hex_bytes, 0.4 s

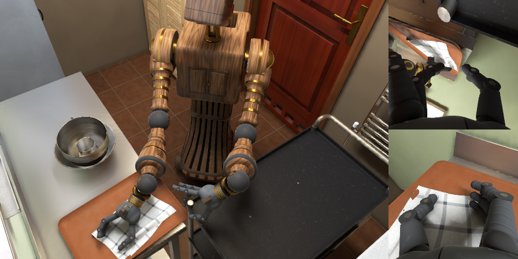R -298 1149 424, -52 40 -75, -85 -20 48, 67, tips 0 -43 145, 23 42 147, 0 42 146, -23 42 146. L -18 1110 522, -73 67 -14, 49 37 -79, 35, tips 0 27 145, 23 -100 132, 0 -26 146, -23 -100 132. Camera 1180, 0 77 64, 100 0 0

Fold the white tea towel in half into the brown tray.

8097E48097CE7F38366A98007F2802800800800800800800800800800800800800800800800BA3800800800800800800800800800800800800
